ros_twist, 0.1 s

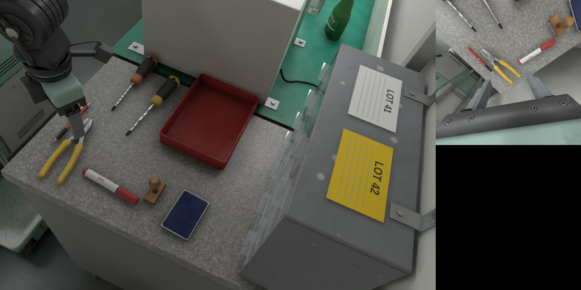R 595 -127 147, 0 0 -100, 90 -44 0, 73. Camera 944 -416 676, -11 57 -82, 91 39 14

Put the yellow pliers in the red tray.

twist: {linear: {x: -0.034, y: 0.008, z: -0.038}, angular: {x: 0.00, y: 0.03, z: 0.65}}
gripper: {position: 0.073}
